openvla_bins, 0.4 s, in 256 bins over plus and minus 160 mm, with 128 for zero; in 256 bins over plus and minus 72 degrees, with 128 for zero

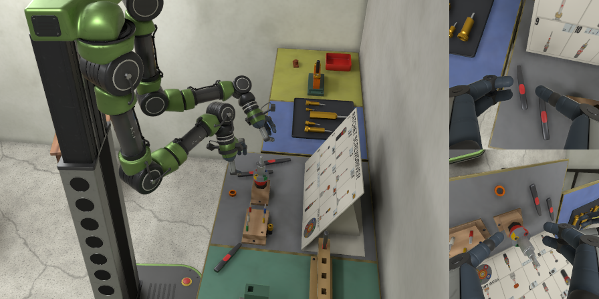R 58 46 1880, 37 46 81, 15 -89 43, 61, tips 0 -41 141, 12 38 141, -12 36 138. L 190 -48 2049, 59 65 48, -4 62 -78, 32, tips 0 25 130, 12 -24 131, -12 -24 131. Base. Camera 2223, -2 -78 -62

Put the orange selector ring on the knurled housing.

112 145 144 149 160 165 86 128 134 123 128 124 125 128 125 128 128 128 128 128 128 128 65 128 128 128 128 128 128 128 128 128 128 128 128
